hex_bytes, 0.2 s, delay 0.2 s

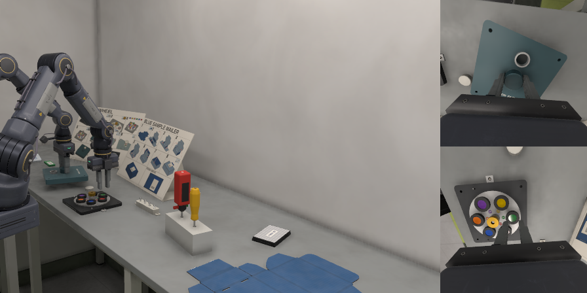R -437 584 1674, 0 100 0, 74 0 68, 22. L -658 584 1871, 0 100 0, -67 0 74, 39. Base. Camera 651, 1 24 97, 100 -4 0

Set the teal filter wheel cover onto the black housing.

6048C379A7FF80373ACC87F17607BA8048009CDBB9800800800
